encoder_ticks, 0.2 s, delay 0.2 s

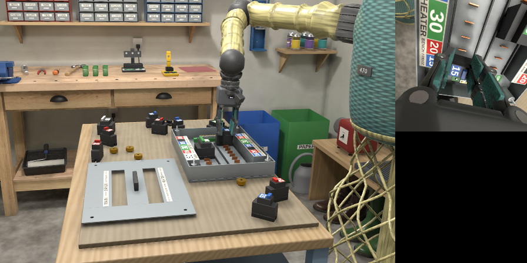R joints 98 68 62 135 -105 -73 -12, 513 -284 87, 5 -1 -100, 98 -17 5, 33. Torso joints 754. Base. Camera 1054 1020 528, -30 -90 -31, -95 31 2
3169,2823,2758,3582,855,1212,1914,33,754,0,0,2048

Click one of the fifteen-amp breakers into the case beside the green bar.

3168,2827,2756,3580,853,1214,1909,23,754,0,0,2048
